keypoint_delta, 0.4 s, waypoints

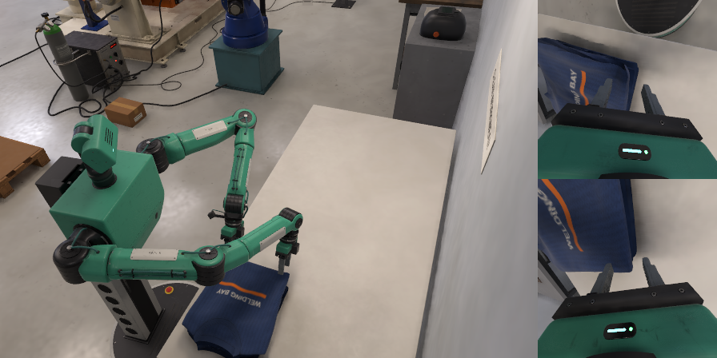R -30 1321 900, -16 92 -36, 36 40 84, 55. L -241 1323 989, -16 91 -37, 36 40 84, 55. Base. Camera 1429, -5 69 73, 100 7 0

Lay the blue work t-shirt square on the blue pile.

R500472499501507505511504527 L500472498510506528501509506
